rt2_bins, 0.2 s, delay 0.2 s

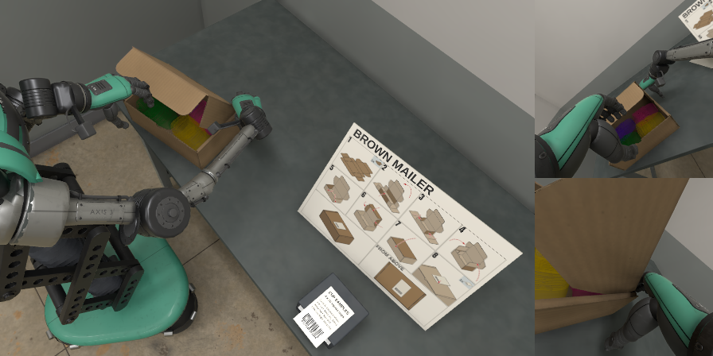R 578 -60 875, 8 20 -98, 39 89 21, 96, tips 15 -13 123, 21 106 124, 4 106 125, -13 107 121, -28 105 102. L 315 -29 1076, 26 5 -96, -96 -12 -26, 59, tips 15 -10 124, 21 -84 125, 4 -84 126, -13 -84 122, -27 -86 109. Base. Camera 198 -655 1794, 31 38 -87, 79 -61 2

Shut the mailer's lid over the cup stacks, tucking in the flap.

0 128 128 128 128 128 128 0 128 128 128 128 128 128 128 128 128 128 128 128 128 128 128 127 132 100 128 127 137 100 128 128 128 128 128 128 128 128 128 128 128 128 128 128 128 128 128 128
